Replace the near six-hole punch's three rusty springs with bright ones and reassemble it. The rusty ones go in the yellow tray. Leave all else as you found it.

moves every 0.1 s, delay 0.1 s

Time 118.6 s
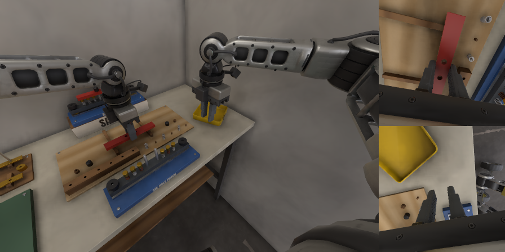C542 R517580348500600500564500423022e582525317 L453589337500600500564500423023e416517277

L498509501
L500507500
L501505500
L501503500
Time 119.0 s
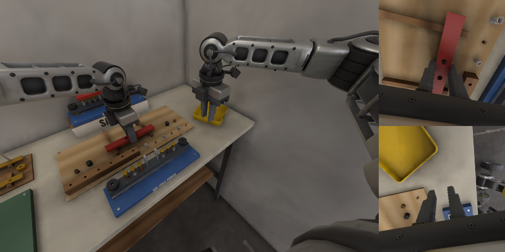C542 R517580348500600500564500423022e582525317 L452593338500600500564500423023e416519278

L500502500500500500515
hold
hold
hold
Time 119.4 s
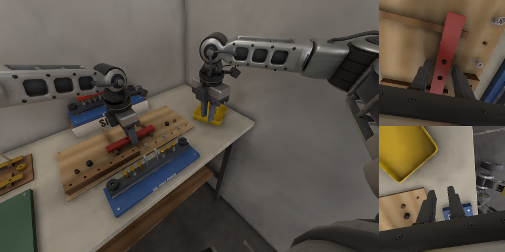C542 R517580348500600500564500423022e582525317 L452594338500600500564500423038e417520278

L500498500
L500492500
L501484498
L503476488
L506471476500500500486e488474487
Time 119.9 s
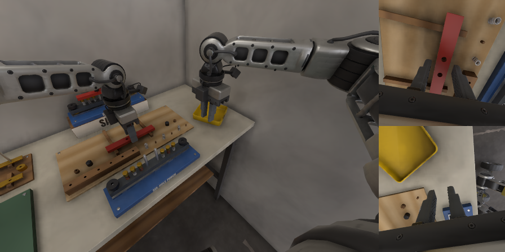C542 R517580348500600500564500423022e582525317 L452590337500600500564500423038e416518277

L509473463e484471482
L511479454
L512487450
L512493449
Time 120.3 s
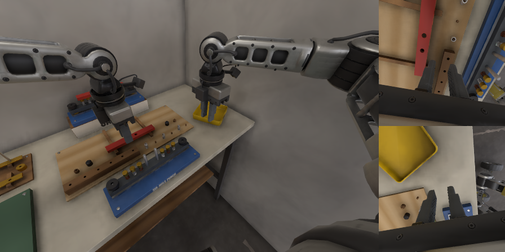C542 R517580348500600500564500423022e582525317 L456579323500600501564501423024e409507270

L512498453
L510501460
L507504472
L504504483
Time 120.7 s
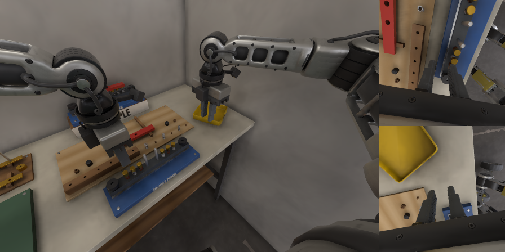C542 R517579348500600500564500423022e582525317 L460577303500600501564501423024e404501263

L502503492
Le502497500
hold
hold
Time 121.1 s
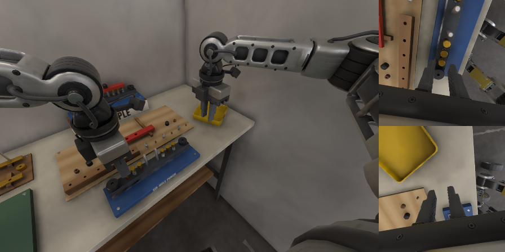C542 R517579348500600500564500423022e582525317 L461579298500600500564500423024e403500262

L500505500
L500510500
L501512500
L500510501
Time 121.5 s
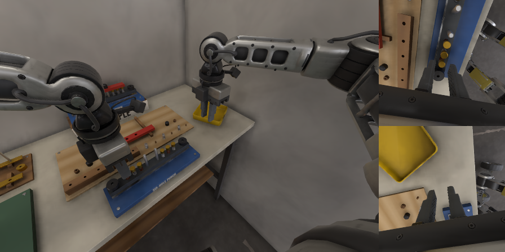C542 R517580348500600500564500423022e582525317 L461581298500600500564500423024e403501263

L500506501
L500503500
hold
hold
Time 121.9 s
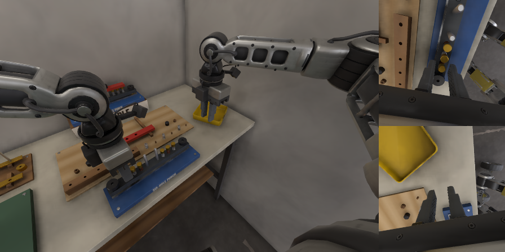C542 R517580348500600500564500423022e582525317 L461584298500600500564500423024e404503264

L500500500500500500476
hold
hold
hold
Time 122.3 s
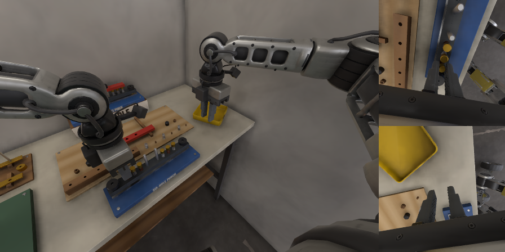C542 R517580348500600500564500423022e582525317 L461584298500600500564500423011e404503264

hold
L500497500
L500493500
R496499496 L500487500
R490498491 L500482500
R482495483 L500477500
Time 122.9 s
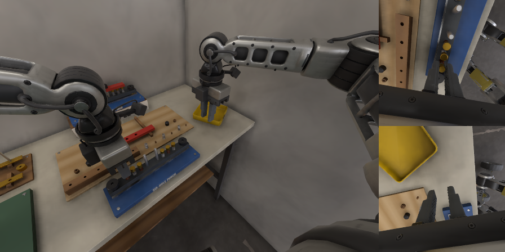C542 R516580348500600500564500423022e582525317 L461581298500600500564500423011e403501263

R474493476 L497476500
R468491471e480490506 L482480501
R465491468 L466486502
R463491466 L457491502
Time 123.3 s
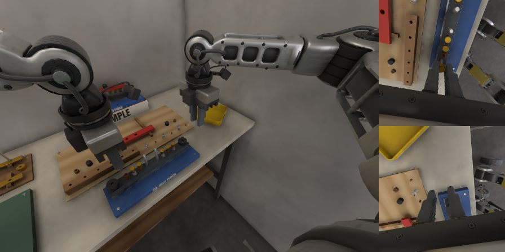C542 R506577338500600500564500423022e575522319 L458571298500600500564500423011e401498259

R463491466 L456496501e477505475
R463492466 L455499501e480505476
R463494465 L455501502e481508477
R463496466 L455502502e483510478
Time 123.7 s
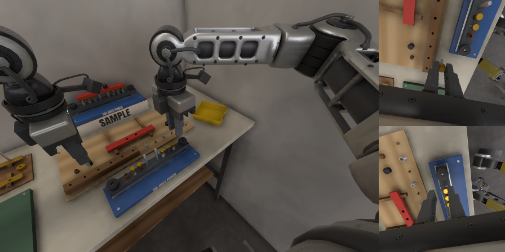C542 R490573324500600500564500423022e561519322 L439569299500600500564500423011e390500248

R462498466 L456504502e485510480
R462501466 L460505501
R464506467 L467505501
R470512471 L477505501
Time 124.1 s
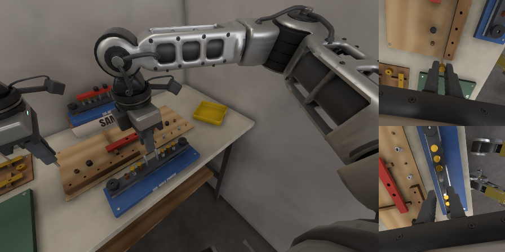C542 R473572309500600500564500423022e544516322 L421570300500600500564500423011e383505239

R476516478 L487504501
R485516486 L494502500
R492512493
R497506498
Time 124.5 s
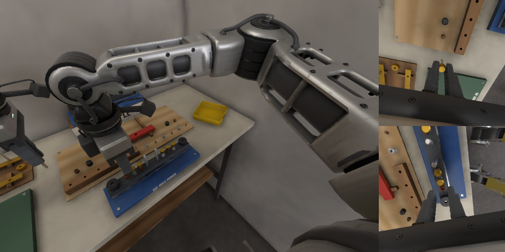C542 R462578299500600500564500423022e531519320 L414572301500600500564500423011e382507237

hold
hold
hold
R500507499
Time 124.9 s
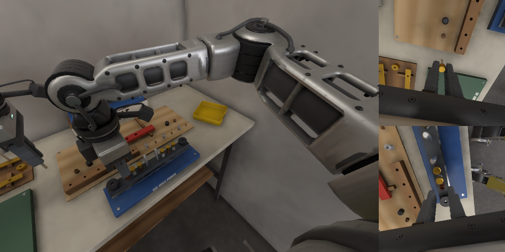C542 R461580298500600500564500423022e530520320 L414572301500600500564500423011e381507237

R500514499
R500517500
R500515500
R500510500
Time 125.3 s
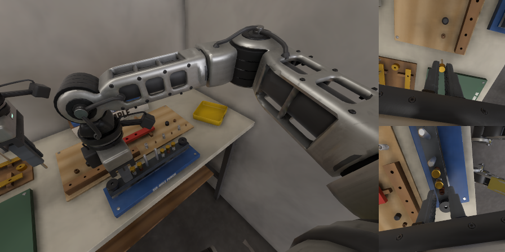C542 R461585298500600500564500423022e530522320 L414572301500600500564500423011e382507237

R500504500
R500501500
hold
R500500500500500500478
hold
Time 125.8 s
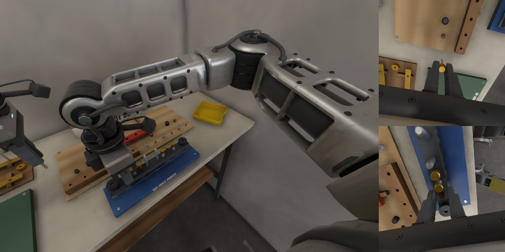C542 R461587298500600500564500423022e529524320 L414572301500600500564500423011e382507237

hold
hold
R500499500
R500494500
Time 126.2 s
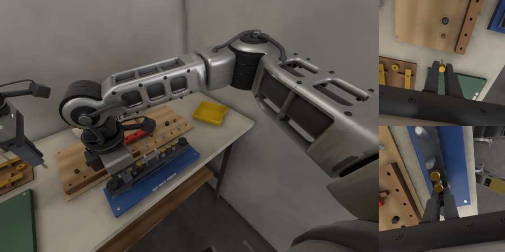C542 R461587298500600500564500423009e529524320 L414572301500600500564500423011e382507237

R500487500
R500479500
R502474502
R511471513
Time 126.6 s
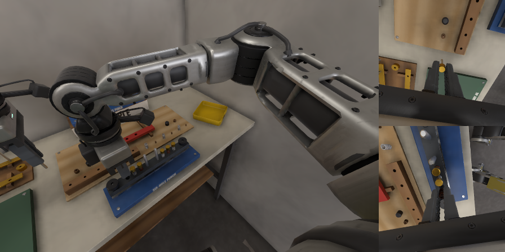C542 R461580298500600500564500423009e530521320 L414572301500600500564500423011e382507237

R521472525
R528480534
R531491537
R531498538
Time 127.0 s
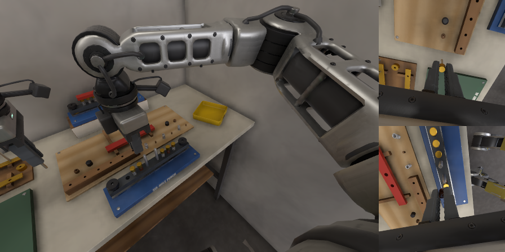C542 R471570309500600500564500423009e540517322 L414572301500600500564500423011e381507237

R532502539e535502502
R532505539e534502500
R532507539
R531508538
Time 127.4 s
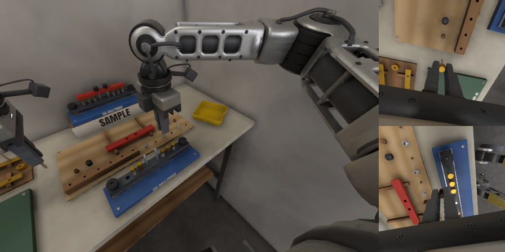C542 R485571326500600500564500423009e556517322 L414572301500600500564500423011e381507237

R532510538
R532512538
R531513537
R530512537
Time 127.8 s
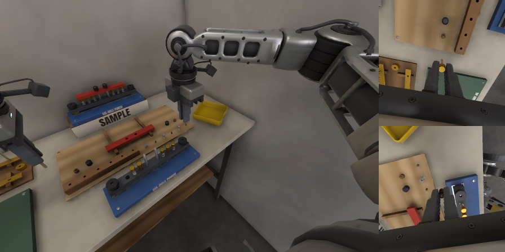C542 R499576342500600500564500423009e567521321 L414572301500600500564500423011e381507237

R531513537
R531514538
R530515537
R527514532
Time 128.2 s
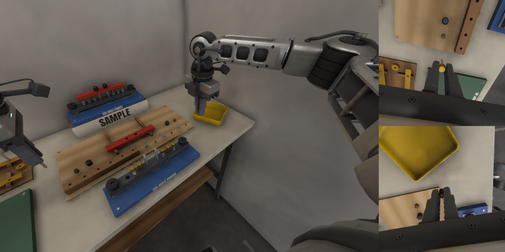C542 R513581359500600500564500423009e574525320 L414572301500600500564500423011e381507237

R523511527
R516508520
R510505512
R504502505
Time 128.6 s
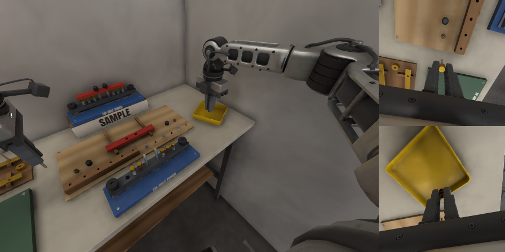C542 R522586369500600500564500423009e575528320 L414572301500600500564500423011e381507237

hold
hold
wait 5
R498505499
R497510499
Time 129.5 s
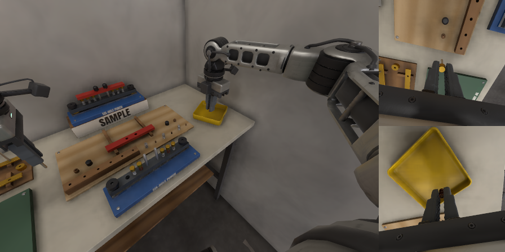C542 R523586370500600500564500423009e575528320 L414572301500600500564500423011e382507237

R498515500e497501501
R499515500e498502501
R500513500
R500510500
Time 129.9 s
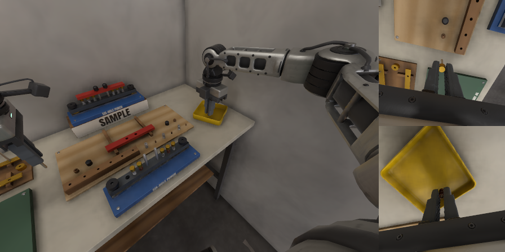C542 R522592370500600500564500423009e574529320 L414572301500600500564500423011e382507237

R500507500
R500503500500500500513
R500501500
hold
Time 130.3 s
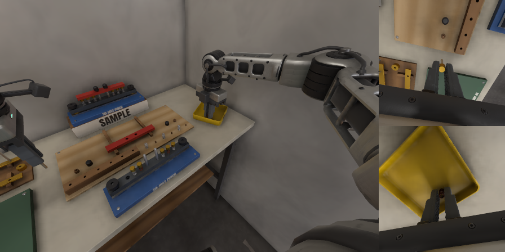C542 R522595370500600500564500423022e574531320 L414572301500600500564500423011e382507237

hold
R500499500
R500495500
R500491500
R500486500
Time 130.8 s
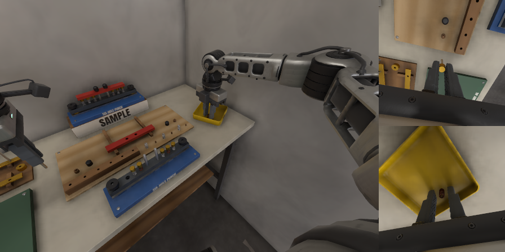C542 R522594370500600500564500423022e574531320 L414572301500600500564500423011e382507237

R498483499
R488484492
R476488485
R468493480
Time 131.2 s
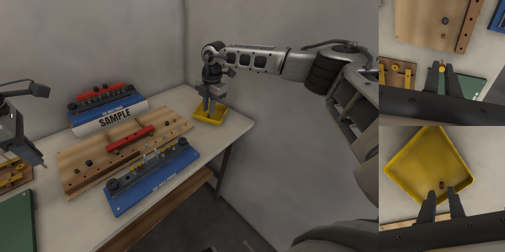C542 R520588368500600500564500423022e573528320 L414572301500600500564500423011e381507237

R465496478
R464498477
R464500478
R468503480
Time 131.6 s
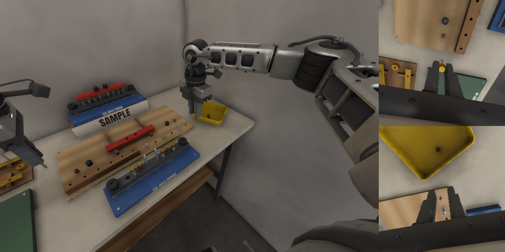C542 R505586359500600500564500423022e566527322 L414572301500600500564500423011e382507237

R473505483
R482505489
R489504493
hold
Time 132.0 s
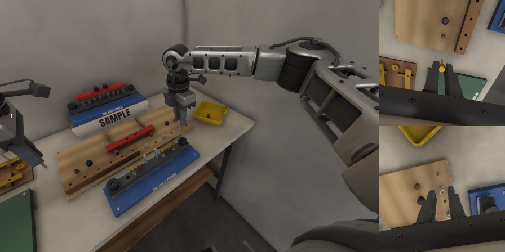C542 R493587352500600500564500423022e559528323 L414572301500600500564500423011e382507237

R499501499
hold
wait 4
R501500501
hold
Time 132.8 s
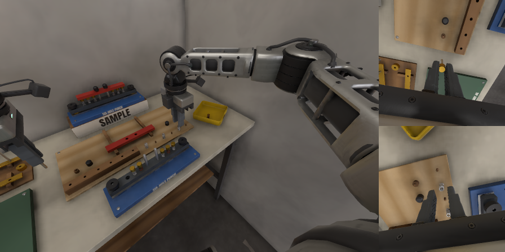C542 R492588351500600500564500423022e558528324 L414572301500600500564500423011e382507237

hold
hold
R500506500
R500511500
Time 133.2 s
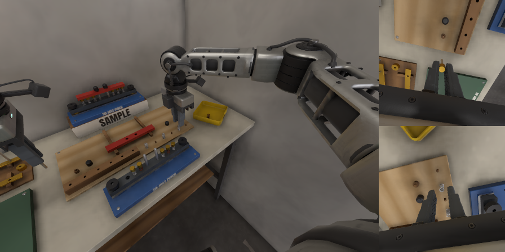C542 R492588352500600500564500423022e558528324 L414572301500600500564500423011e382507237

R500513500
R500512500
R500509500
R500504500
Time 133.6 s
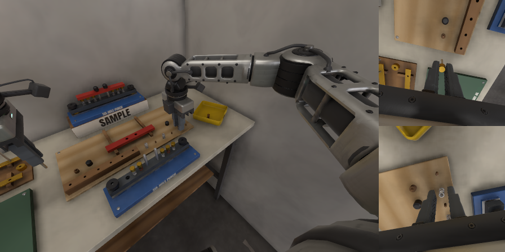C542 R492594352500600500564500423022e558531324 L414572301500600500564500423011e382507237

hold
R500500500500500500478
hold
hold
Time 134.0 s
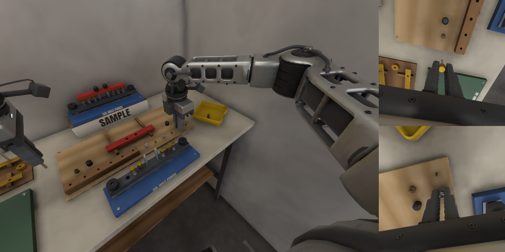C542 R492594352500600500564500423009e558531324 L414572301500600500564500423011e382507237

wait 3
R500497500
R500494500
R500490500
R499487498
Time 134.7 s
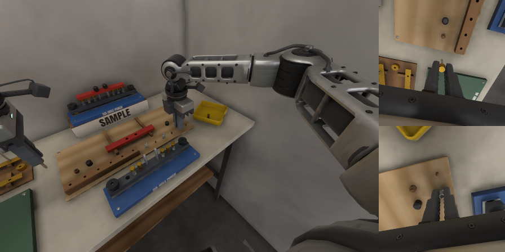C542 R492593352500600500564500423009e558531324 L414572301500600500564500423011e382507237

R492484489
R485482478e492486500
R479481468e488487500
R475481463e484490500
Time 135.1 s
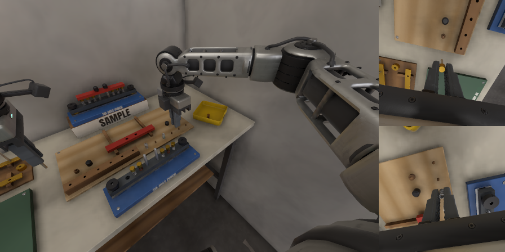C542 R489586347500600500564500423009e557527323 L414572301500600500564500423011e381507237

R473482461e481489499
R473483460
R474485459
R474487458
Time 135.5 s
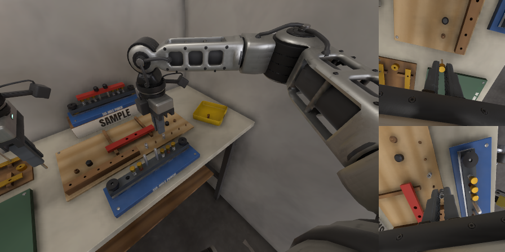C542 R477578330500600500564500423009e549522323 L414572301500600500564500423011e382507237

R474490457
R476494457
R480499458
R485504461
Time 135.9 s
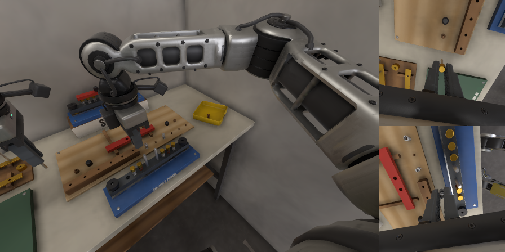C542 R466574312500600500564500423009e537519321 L414572301500600500564500423011e382507237

R491508471
R497510481
R500513491
R500516498
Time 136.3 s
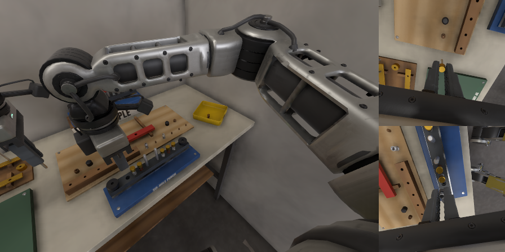C542 R461577299500600500564500423009e530519320 L414572301500600500564500423011e382507237

R500516500
R500513500
R500509500
R500507500
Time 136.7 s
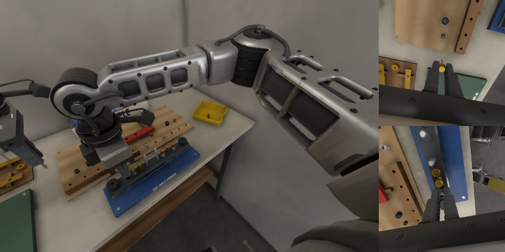C542 R461583298500600500564500423009e530522320 L414572301500600500564500423011e381507237

hold
hold
hold
R500501500
R500503501
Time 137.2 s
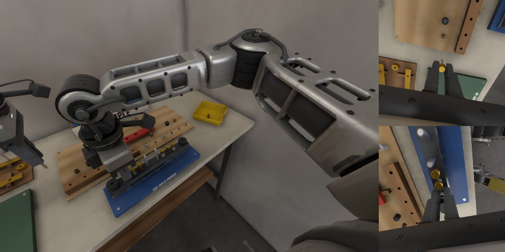C542 R461585298500600500564500423009e530523320 L414572301500600500564500423011e382507237

R500505500
R500504500
R500503500
R500502500
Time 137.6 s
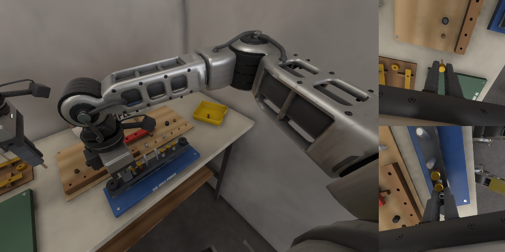C542 R461586298500600500564500423009e530524320 L414572301500600500564500423011e382507237

R500502500
hold
hold
R500500500500500500513
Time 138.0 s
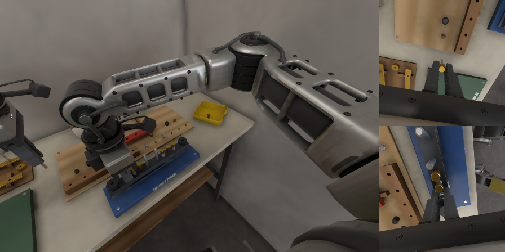C542 R461587298500600500564500423009e530525320 L414572301500600500564500423011e381507237

hold
hold
hold
R500499500
R500495500
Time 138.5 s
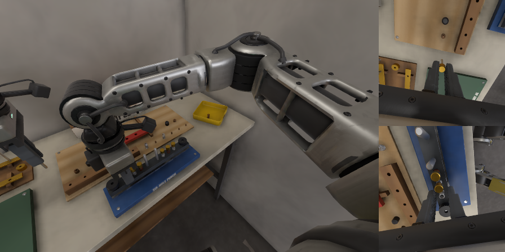C542 R461587298500600500564500423022e530525320 L414572301500600500564500423011e381507237

R500490500
R500484500
R501479502
R504475512
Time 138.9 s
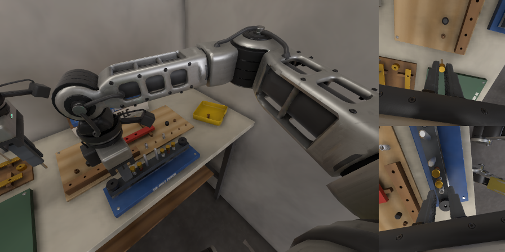C542 R461582298500600500564500423022e530523320 L414572301500600500564500423011e382507237

R509476525
R513482535
R515490541 L501500501
R516497543 L507499500
